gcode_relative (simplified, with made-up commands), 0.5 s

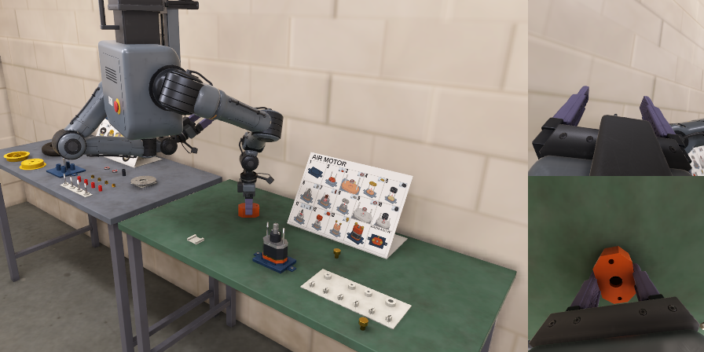R 419 46 879, 0 0 -100, -47 -88 0, 55. L 328 233 1246, 86 0 51, 0 -100 0, 94. Base. Camera -401 -1396 1640, 49 80 -35, 85 -52 2

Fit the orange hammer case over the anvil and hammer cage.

T1 G91 G1 X-1.7 Y-4.0 Z24.0 A0.0 B0.1 C-0.6 S44.9
